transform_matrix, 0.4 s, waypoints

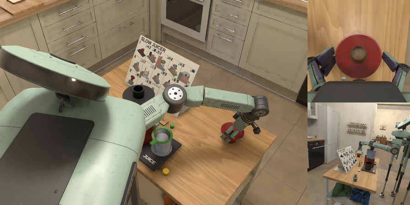R 624 -506 52, 18 29 -94, 85 -52 0, 120. Base. Camera -307 -308 1100, 70 14 -70, 19 -98 -1
matrix: 0.492 0.851 0.181 0.624 0.799 -0.525 0.293 -0.506 0.345 0.000 -0.939 0.052; gripper: 0.120
base: 0.000 0.000 0.000

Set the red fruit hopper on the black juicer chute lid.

matrix: 0.492 0.851 0.182 0.624 0.799 -0.525 0.292 -0.506 0.344 0.001 -0.939 0.050; gripper: 0.103
